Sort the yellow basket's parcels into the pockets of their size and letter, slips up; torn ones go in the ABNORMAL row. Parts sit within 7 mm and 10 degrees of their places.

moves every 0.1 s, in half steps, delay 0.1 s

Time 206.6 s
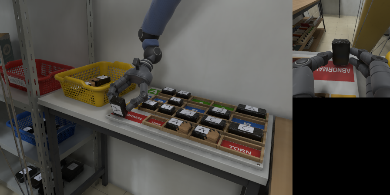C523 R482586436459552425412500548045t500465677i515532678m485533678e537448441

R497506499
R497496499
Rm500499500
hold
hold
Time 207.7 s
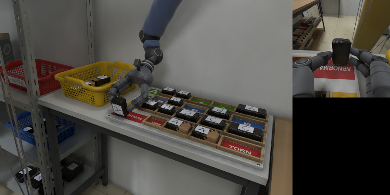C523 R483587438458552425413500549045t500465677i515532677m485533678e536449441

R503506510
R502506508i500498500
Rt500501500i500499500m500499500
Rt500499500i500501500m500501500
Rt500497500i500502500m500503500
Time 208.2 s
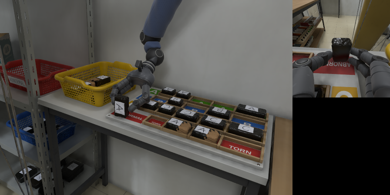C523 R484588440458551425413500549045t500465677i515532678m485532678e534450444

Rt500496500i500503500m500505500
Rt500496500i500504500m500505500
hold
Ri500503500
hold
hold
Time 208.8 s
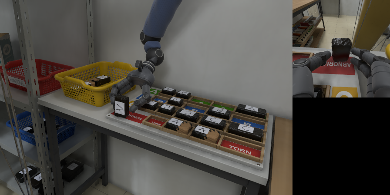C523 R484588440458552425413500549055t500460677i515538678m485538678e535450443

R497496499505500496500t500496500i500504501m500504500
R497494497513500494500t500495500i500505501m500505500
R494492495522500489500t500496500i500504500
R494492494527500485500
R494490494530502482500
